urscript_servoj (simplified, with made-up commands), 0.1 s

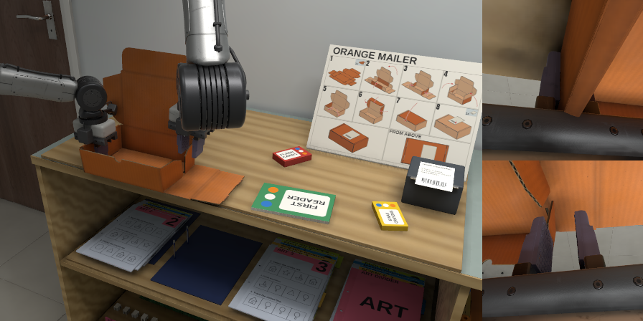R joints -33 21 -28 121 4 -77 33, 134 -158 904, 3 10 -99, 2 -99 -10, 27. L joints -28 14 -37 103 -7 -72 42, 114 108 829, 0 0 -100, 1 -100 0, 9. Torso joints 606. Base. Camera -733 -674 1404, 81 36 -47, 41 -91 2
right: servoj([-0.5837, 0.3710, -0.4883, 2.1066, 0.0770, -1.3501, 0.5733])
right: rq_move(183)
left: servoj([-0.4904, 0.2482, -0.6486, 1.8012, -0.1154, -1.2646, 0.7290])
left: rq_move(229)
set_torso([0.606])
set_base([0.000, 0.000, 0.0000])

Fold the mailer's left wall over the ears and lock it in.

right: servoj([-0.6445, 0.5192, -0.3711, 2.1458, 0.3527, -1.2379, 0.5119])
right: rq_move(191)
left: servoj([-0.4806, 0.2444, -0.6465, 1.7528, -0.1155, -1.2292, 0.7305])
left: rq_move(232)
set_torso([0.605])
set_base([0.000, 0.000, 0.0002])
